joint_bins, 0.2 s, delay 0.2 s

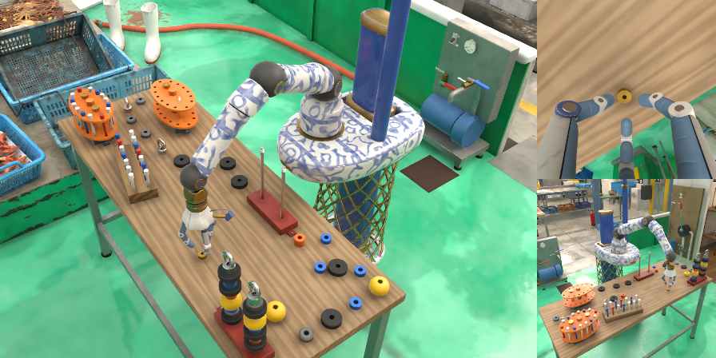R joints -19 55 -12 82 19 44 -23, 599 122 63, 2 5 -100, 93 37 3, 40, tips 0 -28 146, 24 14 147, -24 14 146. Torso joints 578. Base. Camera 1092 1147 1326, -43 -61 -67, -82 58 1

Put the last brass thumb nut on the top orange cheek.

128 128 128 128 128 128 128 72 128 128 128 128 128 128 128 128 128 128 128 128 128
